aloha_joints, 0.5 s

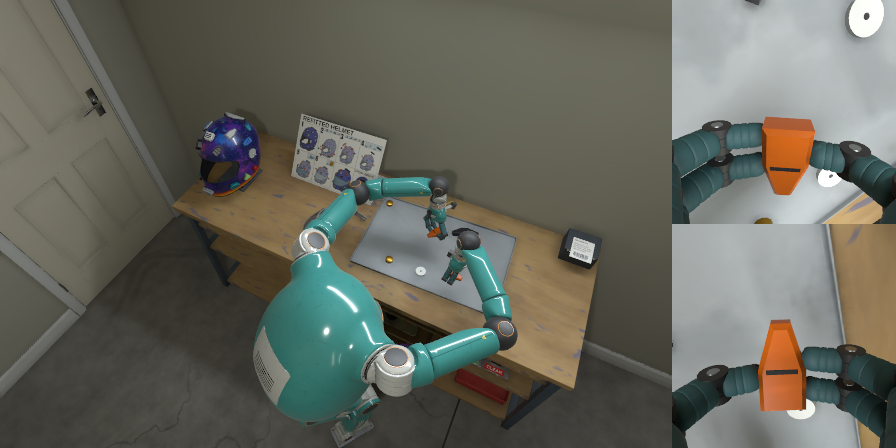R joints 103 39 -64 89 -94 93 52, 520 -11 884, 1 8 -100, -94 -34 -4, 24, tips 0 -22 129, 12 19 130, -12 19 130. L joints 92 53 -48 79 -92 97 -55, 585 166 888, -4 -19 -98, -16 -97 19, 24, tips 0 22 129, 12 -19 130, -12 -19 130. Torso joints 403. Base. Camera -199 -498 2211, 28 55 -79, 86 -51 -5
[1.600, 0.916, -0.846, 1.385, -1.613, 1.690, -0.954, 0.19, 0.000, 0.022, 0.129, 0.012, -0.019, 0.130, -0.012, -0.019, 0.130, 1.805, 0.679, -1.113, 1.560, -1.643, 1.618, 0.902, 0.19, 0.000, -0.022, 0.129, 0.012, 0.019, 0.130, -0.012, 0.019, 0.130, 0.403, 0.000, 0.000, 0.000]

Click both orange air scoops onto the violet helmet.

[1.633, 1.072, -0.692, 1.662, -1.336, 1.761, 0.209, 0.08, 0.000, 0.009, 0.122, 0.012, -0.007, 0.125, -0.012, -0.007, 0.125, 1.852, 0.877, -0.937, 1.706, -1.485, 1.657, 0.640, 0.08, 0.000, -0.013, 0.124, 0.012, 0.011, 0.127, -0.012, 0.011, 0.127, 0.403, 0.000, 0.000, 0.000]
